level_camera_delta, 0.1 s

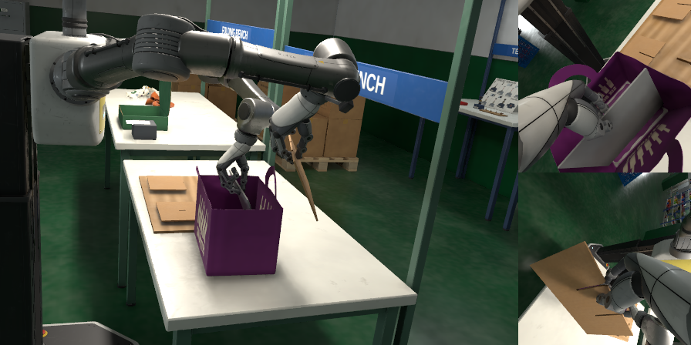R 108 283 1087, 24 84 48, -94 33 -10, 0, tips 17 43 134, 26 58 135, 7 57 135, -11 47 60. L -8 480 1397, 39 92 2, 92 -39 -1, 0, tips 18 -44 133, 25 -62 134, 6 -57 135, -12 -47 60. Base. Camera 689, 3 29 96, 99 -10 0

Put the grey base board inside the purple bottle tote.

R500500500t493518492i499493498m499493497r500499500 L512534503500500499500t494485494i499504499m500507497r500501500 B500500500
